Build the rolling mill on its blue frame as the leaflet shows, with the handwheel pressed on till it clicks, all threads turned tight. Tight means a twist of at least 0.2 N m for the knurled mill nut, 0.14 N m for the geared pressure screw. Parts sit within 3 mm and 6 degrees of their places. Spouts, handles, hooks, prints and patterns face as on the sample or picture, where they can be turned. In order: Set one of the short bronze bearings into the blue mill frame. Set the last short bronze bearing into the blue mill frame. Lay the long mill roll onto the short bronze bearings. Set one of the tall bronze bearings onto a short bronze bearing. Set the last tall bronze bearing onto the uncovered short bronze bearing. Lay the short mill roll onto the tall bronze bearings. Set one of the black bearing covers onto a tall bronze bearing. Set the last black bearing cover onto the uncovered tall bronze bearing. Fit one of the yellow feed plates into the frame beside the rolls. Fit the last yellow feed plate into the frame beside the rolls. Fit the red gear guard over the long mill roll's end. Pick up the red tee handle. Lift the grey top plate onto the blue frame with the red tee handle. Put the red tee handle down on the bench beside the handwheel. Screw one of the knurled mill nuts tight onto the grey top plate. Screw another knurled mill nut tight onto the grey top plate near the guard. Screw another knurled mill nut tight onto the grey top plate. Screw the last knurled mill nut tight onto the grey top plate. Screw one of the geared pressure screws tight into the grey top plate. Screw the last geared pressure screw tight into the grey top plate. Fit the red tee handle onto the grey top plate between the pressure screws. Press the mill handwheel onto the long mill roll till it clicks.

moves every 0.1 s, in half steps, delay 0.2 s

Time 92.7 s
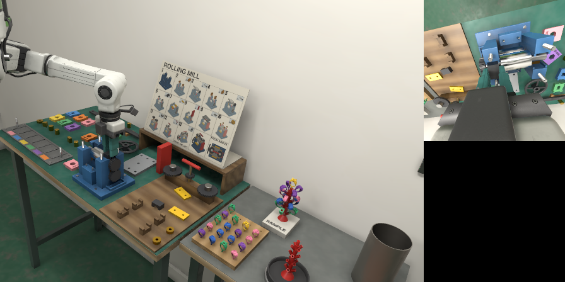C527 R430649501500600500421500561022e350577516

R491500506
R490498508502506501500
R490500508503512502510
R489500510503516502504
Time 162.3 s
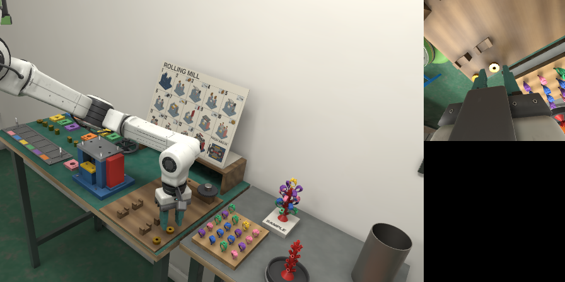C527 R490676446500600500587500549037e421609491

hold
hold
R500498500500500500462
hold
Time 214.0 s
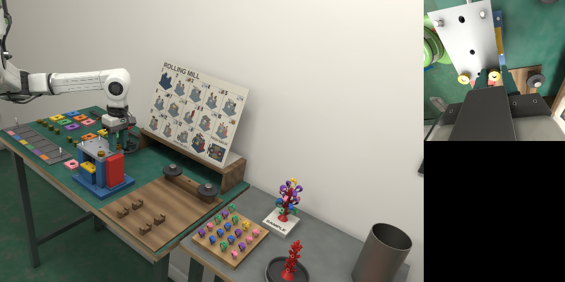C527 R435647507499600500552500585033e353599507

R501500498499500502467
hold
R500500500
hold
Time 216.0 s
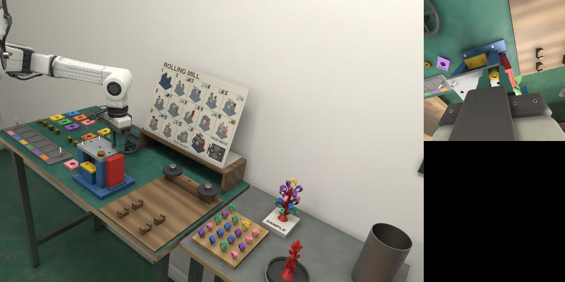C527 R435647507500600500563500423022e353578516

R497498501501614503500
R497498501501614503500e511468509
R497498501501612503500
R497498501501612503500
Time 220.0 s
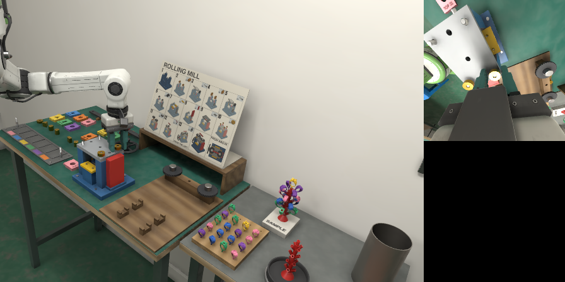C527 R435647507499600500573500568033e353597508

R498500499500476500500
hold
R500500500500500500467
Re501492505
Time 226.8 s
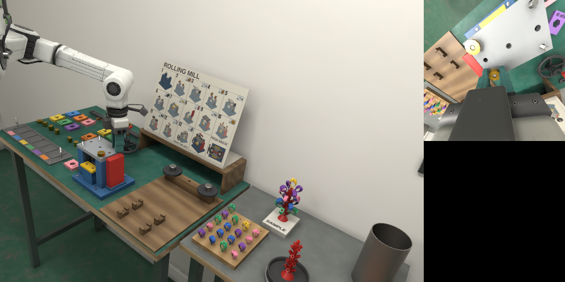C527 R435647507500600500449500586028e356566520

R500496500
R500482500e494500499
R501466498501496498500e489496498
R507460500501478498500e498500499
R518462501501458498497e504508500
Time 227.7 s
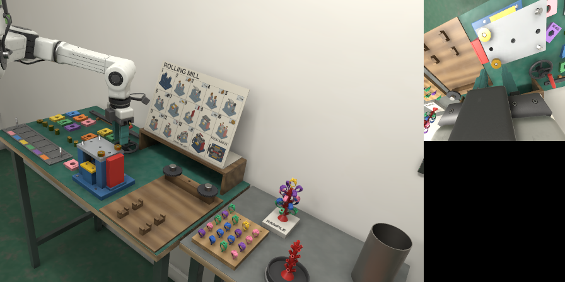C527 R440638507501600501424500565033e360568520

R555510505500430496500
R552514506500428496500
R552516506500428496500e548522499
R553518504501430494500
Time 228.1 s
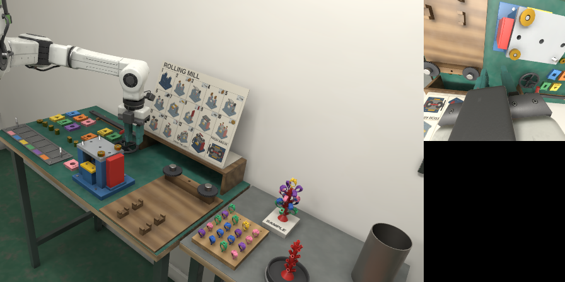C527 R450639508502600502403502525030e368573520

R552520506501430494500
R551520505499430495500
R551522505499428495500
R551522505499428495500e544524489
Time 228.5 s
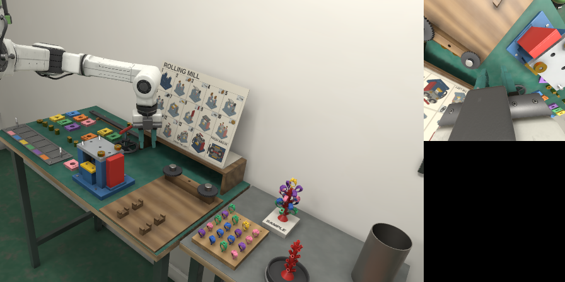C527 R462643510504600504404505473030e378578520

R551522505499430495500
R551522505500430493500
R549526504500430493500
R548526506498430492500
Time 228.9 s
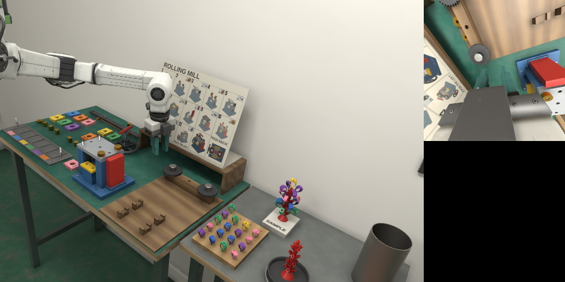C527 R474648511505600505436508423030e390586516

R548526506498430492500e544522482
R548526506497430493500e544518482
R549528504497430493500e544522478
R548528506496430491500e541524475
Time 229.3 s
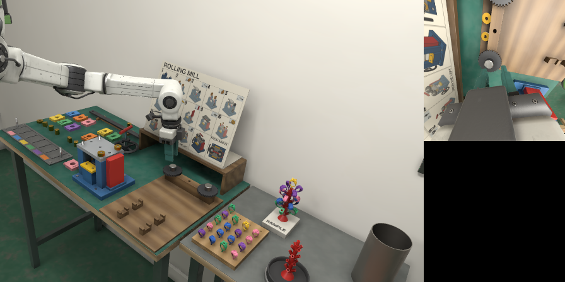C527 R485654512507599507483508402030e399591512

R546530505496430491500e539522474
R545532504496430491500e539520474
R540534503496432491500e536520475
R536534503498438492500
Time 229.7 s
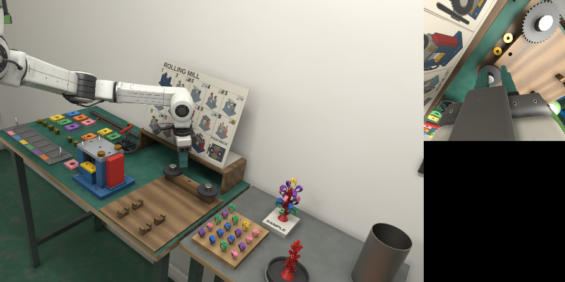C527 R494660513509599508529505404030e406595508

R524532503499454495500
R513528501498474496500
R505516503499488497500
R502506501
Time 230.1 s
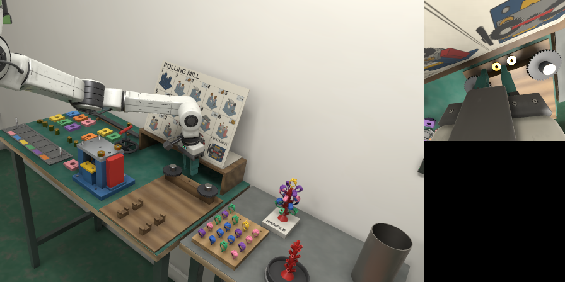C527 R501668514510599510569500428030e414599502

hold
hold
hold
R500512500
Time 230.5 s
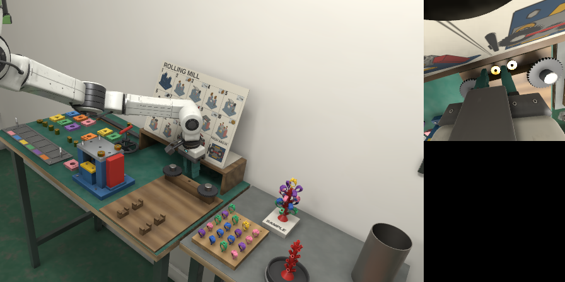C527 R502670514510599510571500430030e414600502

R503526499500502500500
R504532500
R503530502
R503528502
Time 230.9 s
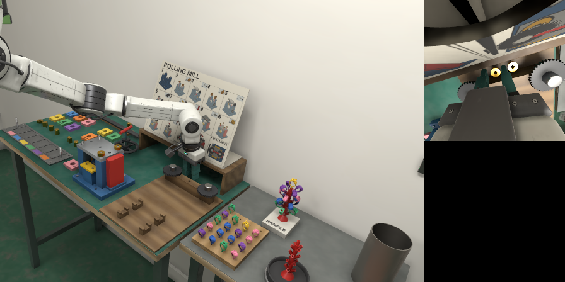C527 R502674514510599510571500429030e415601500

R503526502
R501516503
hold
hold
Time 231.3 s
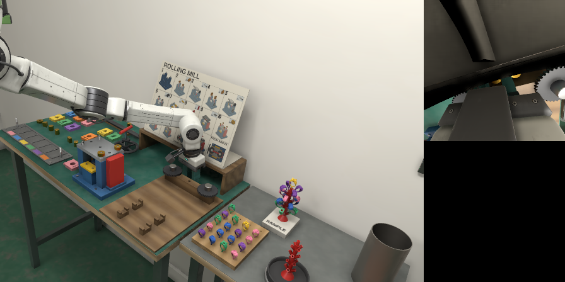C527 R503679515510599510571500429030e417602498

R501500498500500500470
hold
hold
R498498499
hold
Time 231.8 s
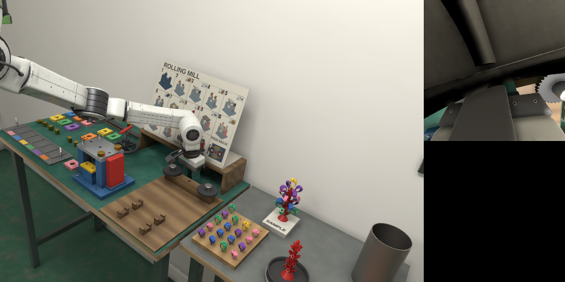C527 R503680515510599510571500429030e417603498

hold
hold
hold
R500480500
R500462500
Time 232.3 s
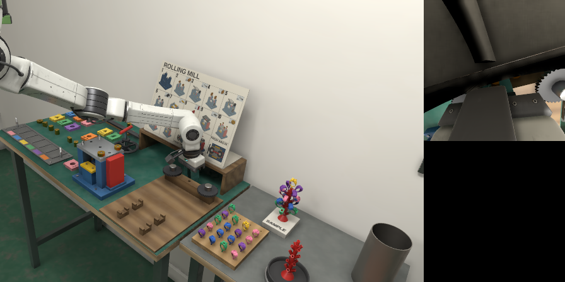C527 R503680515510599510571500429022e417603498

R500450500e493478519
R497448501
R485440502
R467434504500502500500
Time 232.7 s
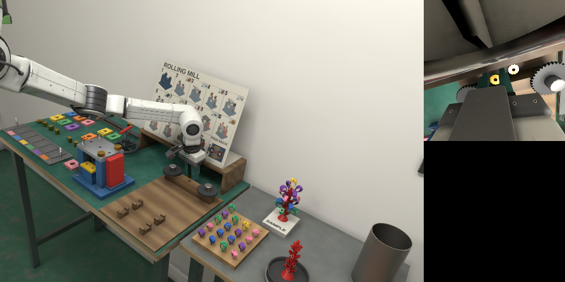C527 R503673515510599510571500429022e415600500

R441432509500504500500
R418438509499504502500
R402446511499504502500e406494532
R398454511499504502500e400494526
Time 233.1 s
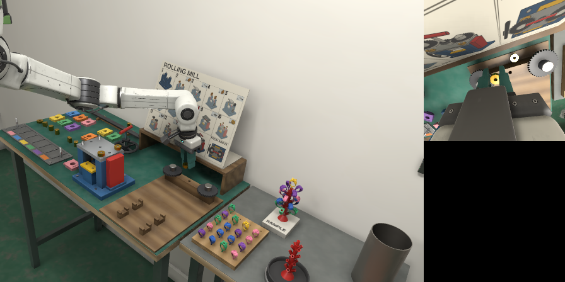C527 R494658516511599510569500428022e402598508

R395458511499504502500e398496518
R394462513499504502500e399498509
R392466512499504502500e397498503
R392470512499504502500e396496498
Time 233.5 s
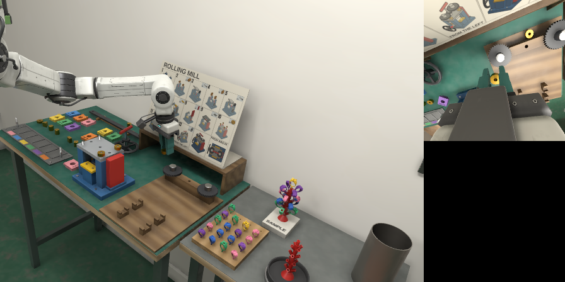C527 R475649518511599510567500426022e385597512

R392472512499504502500
R391474514500504500500
R389478513500504500500
R389482513499504502500
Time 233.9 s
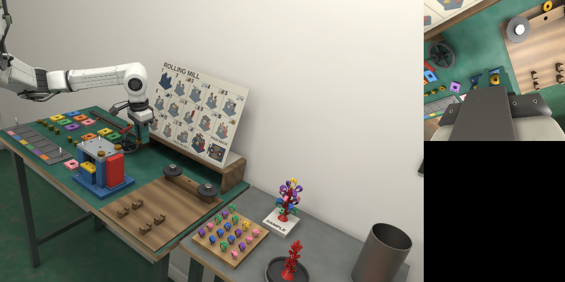C527 R452642521511599509565500424022e363596511

R392486512499504502500e401488466
R399492512499504502500e409490461
R425506508e435496465
R455516505500502500500
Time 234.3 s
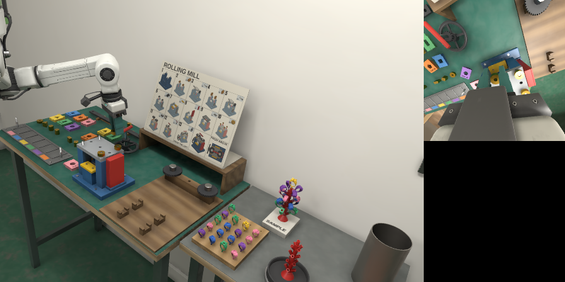C527 R428638523511599509563500422022e341595504

R480514502
hold
hold
hold
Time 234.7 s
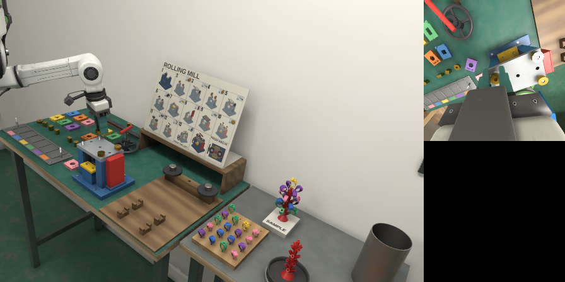C527 R417640524512599509561500421022e331595498

hold
R502508501
R503516502
R502518501
R500514500
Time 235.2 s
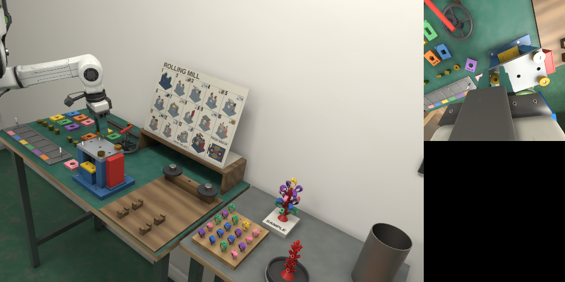C527 R417642525511599509562500421022e331596498

R500508500
hold
R500500500
hold
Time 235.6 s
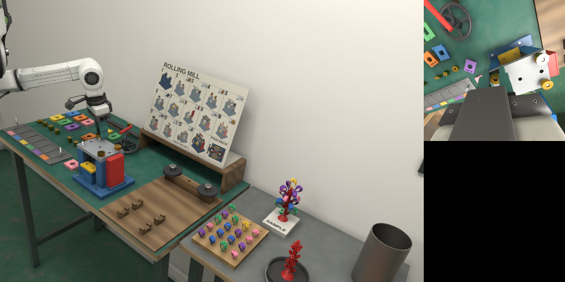C527 R417644525511599509562500421022e332597497

hold
R500504500
R500508500500500500514
R500506500
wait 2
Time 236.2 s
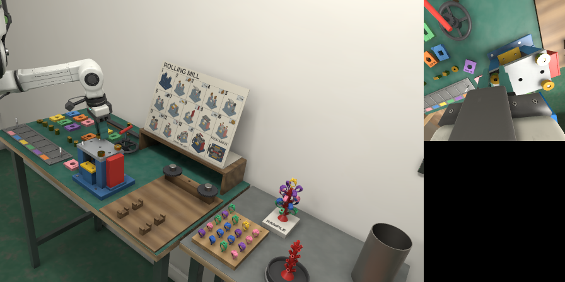C527 R417645525512599509562500421022e332598497

hold
hold
hold
hold
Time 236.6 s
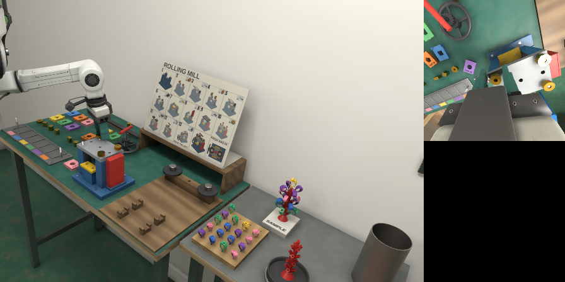C527 R417646525511599509562500421036e332598497

R498498499499500502500
R494500494494500506500
R489500491490500513500
R487500490489500514500
R489500491489492514500
R493500496492456509500e512502507
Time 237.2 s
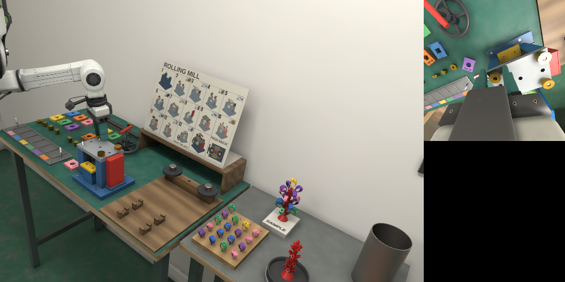C527 R416646524507600505562500421036e333597499

R498500499496418502500e503500502
R500500500500398500500e499504497
R500500500500394500500e498502499
R501500498500394500500e499496502
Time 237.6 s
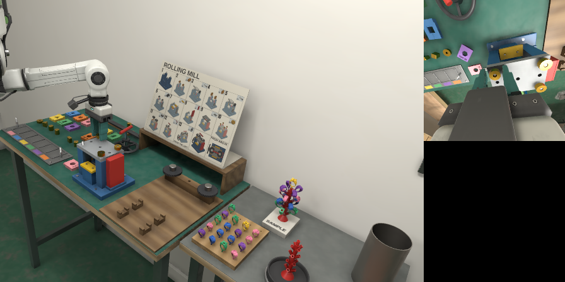C527 R415646523500600500588500452036e335596500

R498500499500394500500e500500500
R500498500500394500500e500502500
R500500500500394500500e501506498
R500500500500394500500e501502498
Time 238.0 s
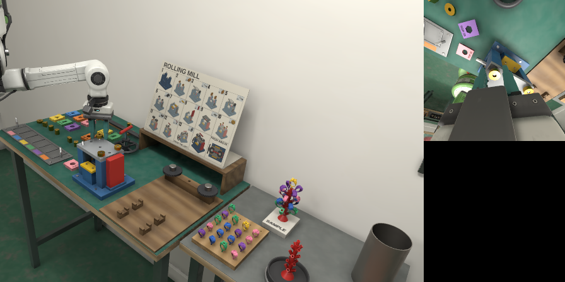C527 R414646523500600500598500519036e335596500

R500500500500394500500e500506496
R500500500500394500500e505520489
R501500498500402500500
R501498498500438500500
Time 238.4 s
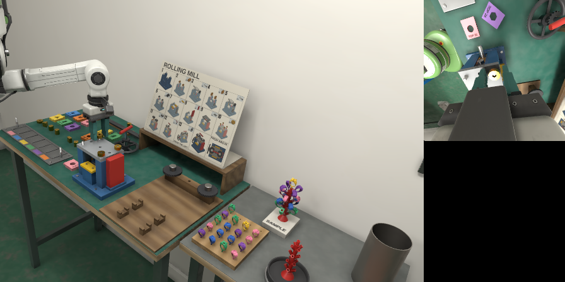C527 R415646523500600500548500588036e336599499

R500498500500476500500
hold
R498500499500500500464
hold
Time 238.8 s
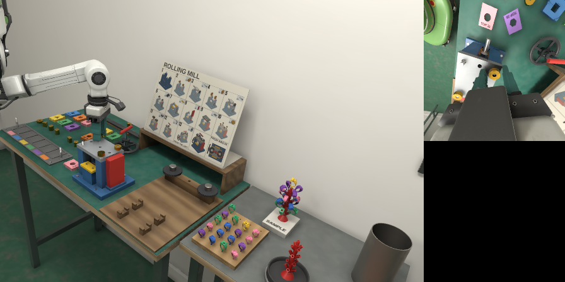C527 R415646523500600500511500599036e337602497

R500500500
hold
hold
hold
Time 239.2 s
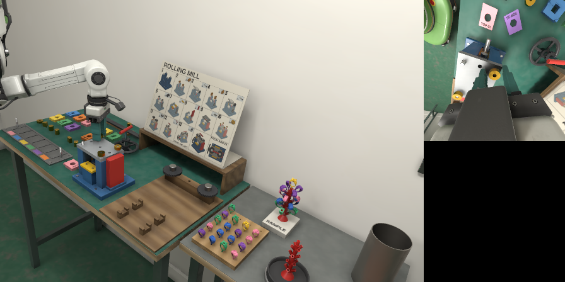C527 R414646523500600500512500599033e337602497

R500498500500508500500
R500498500500548500500e492476514
R500500500500590500500
R500500500500608500500e487454522
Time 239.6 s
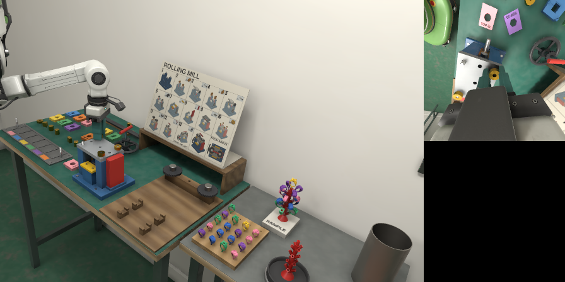C527 R415646523500600499514500599022e337602497

R500500500501612498500
R500500500501614498500e490454520
R500500500500614500500
R500500500502614501500
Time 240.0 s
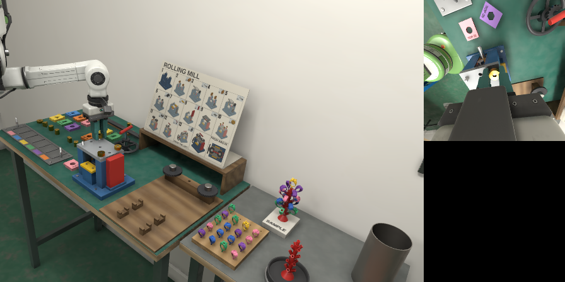C527 R415646523500600500576500565022e335594502

R500500500501614498500e496462514
R500500500500612500500
R500500500500612500500
R500500500501614498500e499462513
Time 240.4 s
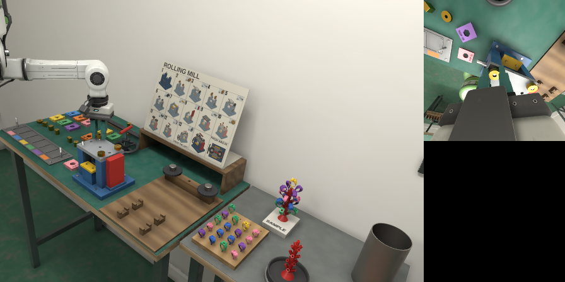C527 R414646523500600500599500486022e334585505

R500500500501614498500
R500500500500614500500
R500500500500612500500
R500500500501612498500e504468509
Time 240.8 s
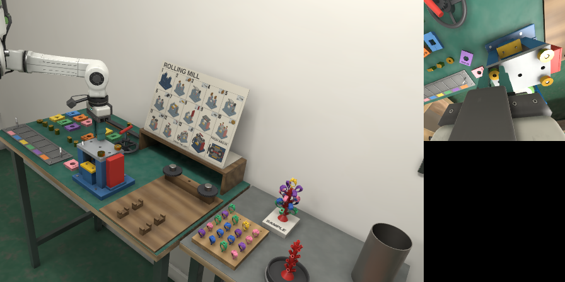C527 R414646523500600500556500417022e334577508

R500500500500614500500
R500500500500614500500
R500500500501614498500
R500500500500614500500e501490503
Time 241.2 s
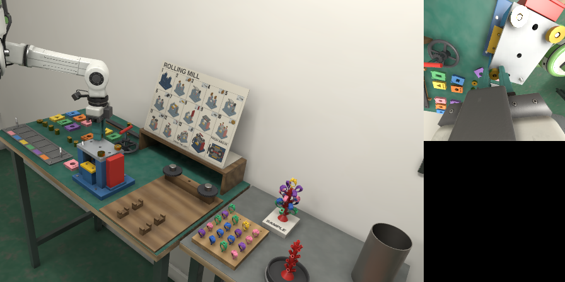C527 R414646523500600500476500403022e335571511

R500500500500612500500e500502500
R500500500501612498500
R500500500500606500511
R500500500500568500500
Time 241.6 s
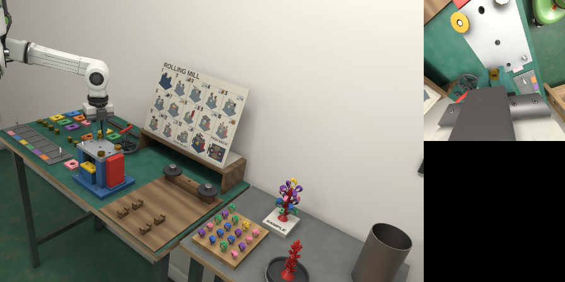C527 R414646523500600500412500453022e335568511

hold
R500500500500504500500
hold
hold
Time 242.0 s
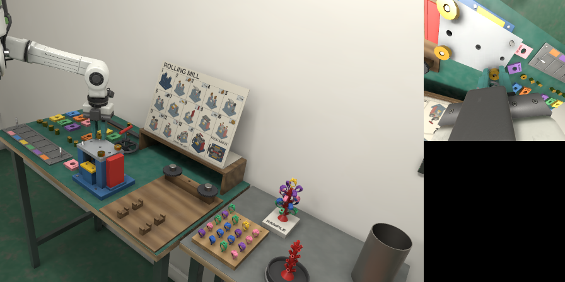C527 R414646523500600500400500502023e335567512

R500498500500492500500
R500498500500456500500
R500500500500416500500e496514495
R500500500501398498500
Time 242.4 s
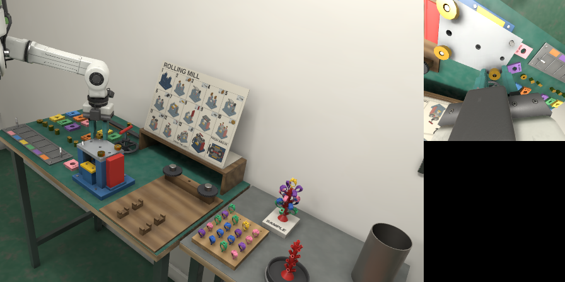C527 R414646523500600500400500496033e335568512

R500498500500394500500
R501500498500394500500
R500500500500394500500e498526492
R500500500500394500500
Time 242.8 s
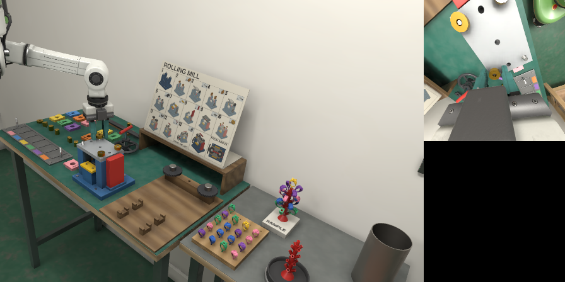C527 R414646523500600500423500436033e334571510

R500498500500394500500
R500500500500394500500e499528490
R500500500500394500500
R500500500500394500500
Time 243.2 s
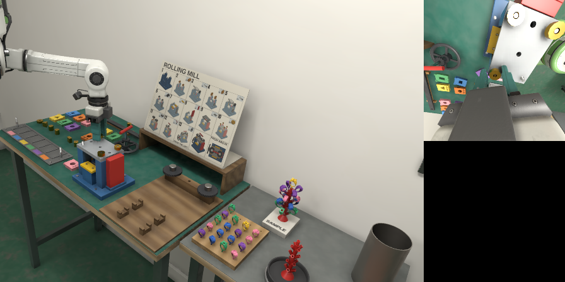C527 R415646523500600500490500400033e333578508

R501500498500394500500e502530489
R499500497500394500500
R500498500500394500500
R500500500500394500500e504536486
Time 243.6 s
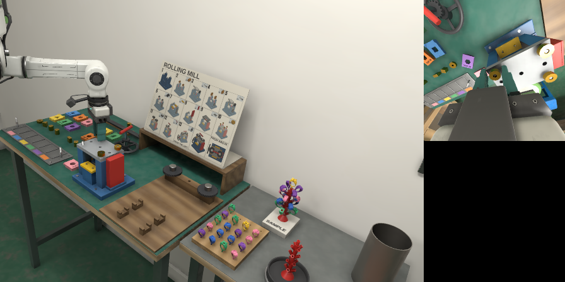C527 R414646523500600500571500429033e334586505

R500500500498394499500
R500500500500394500500
R501498498500396500500e506536483
R501498498500396500500e505518491
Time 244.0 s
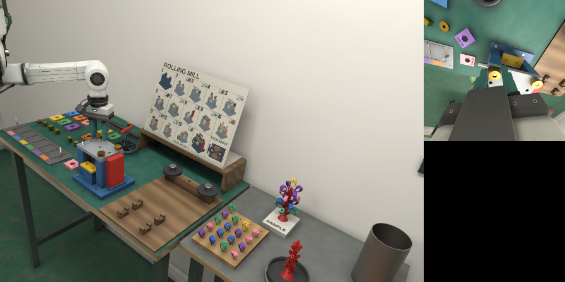C527 R414646523501600500600499500033e335594501

R500500500500394500500e502508497
R500500500500394500500e499496502
R500500500500394500500e501504498
R500500500500394500500
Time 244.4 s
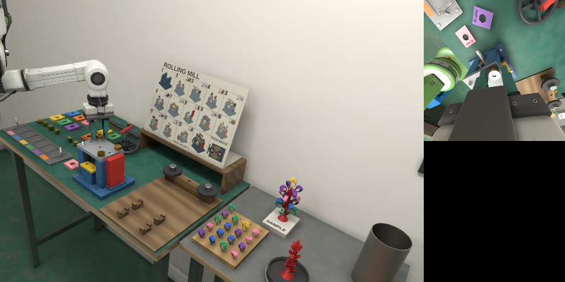C527 R415646523500600500577500563033e335597500

R500500500500400500500e511536481
R500498500500438500500
R500500500500478500500
R500500500500496500500
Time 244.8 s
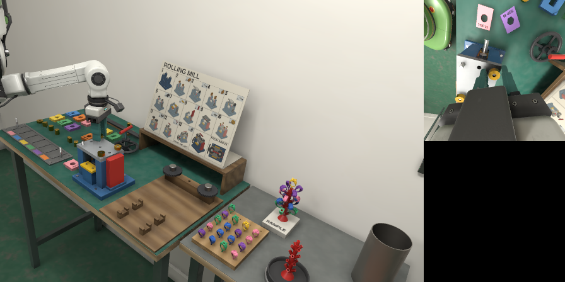C527 R415646523500600500512500599033e337601498

R498500499500500500467
hold
hold
R500498500
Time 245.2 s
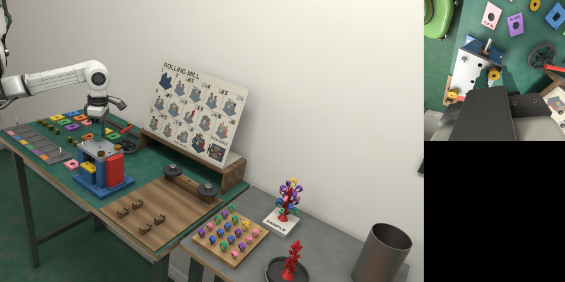C527 R414646523500600500501500600033e337602497

hold
hold
hold
hold
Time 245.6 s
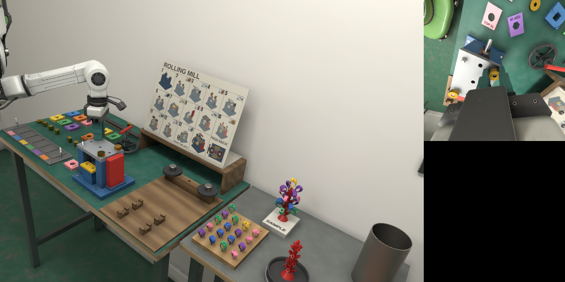C527 R414646523500600500502500600022e337602497

R502498501500546500500
R502498501500594500500e489460522
R502498501500612500500
R500498500500614500500e488452523
R500498500500614500500
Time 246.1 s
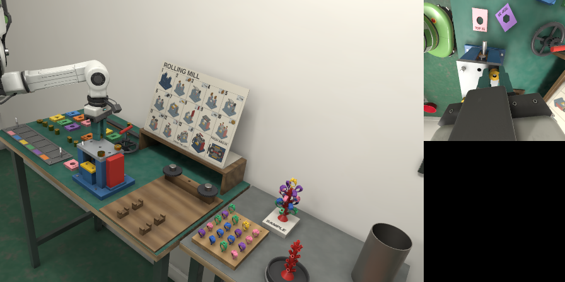C527 R414646523500600500543500590022e336599499

R500498500500614500500
R500498500500614500500e495456520
R500498500500614500500
R500498500500614500500
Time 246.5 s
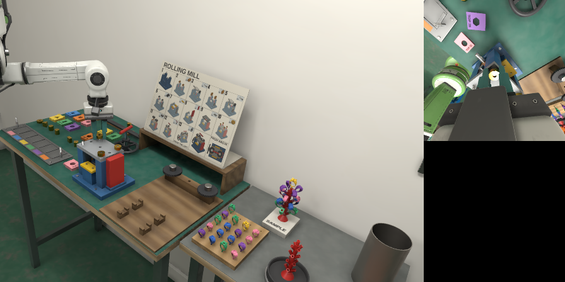C527 R414646523500600500598500518022e334587504

R500498500500614500500e501462514
R500498500500612500500
R500498500500612500500e503464514
R500498500500614500500
